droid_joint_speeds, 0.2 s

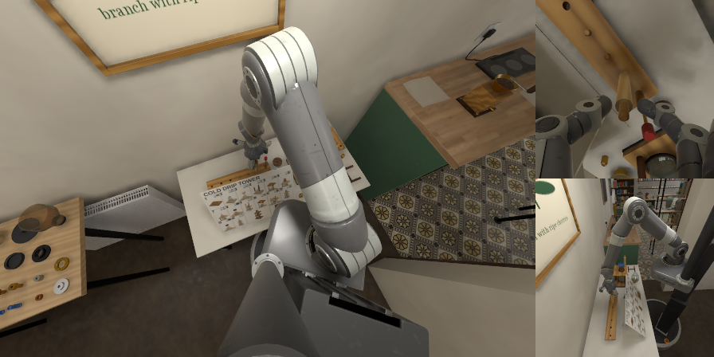R joints -50 45 -4 113 0 25 39, 387 354 154, 0 0 -100, 100 -7 0, 31, tips 0 -28 176, 30 119 162, 0 26 178, -30 122 160. Torso joints 893. Base. Head 17 69. Camera -6 173 996, 35 10 -93, 29 -96 0

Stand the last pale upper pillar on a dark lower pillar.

[0.01, 0.05, 0.01, -0.01, 0.02, -0.05, 0.01, 0.80, 0.000, 0.000, 0.000, 0.000, 0.000, 0.000, 0.000, 0.000, 0.000, 0.000, 0.000, 0.000, 0.000, 0.000, 0.000, 0.00, 0.00, 0.00]
